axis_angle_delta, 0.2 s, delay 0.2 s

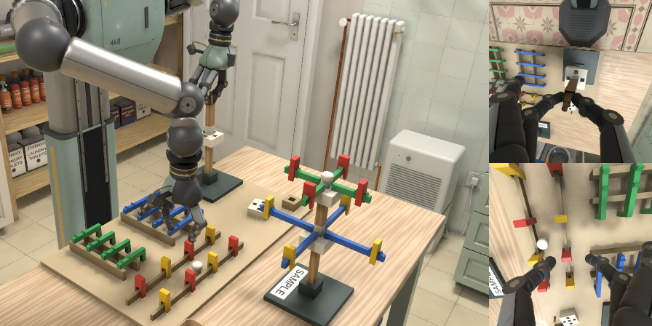R 562 -273 102, -4 0 -100, -100 1 4, 46, tips 0 -33 145, 23 103 129, 0 31 147, -23 103 129. L 387 50 285, -2 -16 -99, -1 99 -16, 8, tips 0 10 143, 23 -78 145, 0 -15 146, -23 -87 141. Base. Camera 1214 -1026 795, -49 74 -46, 82 57 6

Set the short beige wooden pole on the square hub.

right position: 5.7 -1.0 -2.2; rotation: -0.28 0.79 0.55 0.9; gripper: 4.6; thumb: 0.0 0.0 0.0; index: 0.0 0.0 0.0; middle: 0.0 0.0 0.0; ring: 0.0 0.0 0.0
left position: 0.4 0.0 4.3; rotation: -0.94 -0.22 0.24 0.1; gripper: 4.2; thumb: 0.0 2.2 0.2; index: 0.0 -1.7 -1.0; middle: 0.0 -1.5 0.0; ring: 0.0 -1.0 -0.7
base: 0.0 0.0 0.0
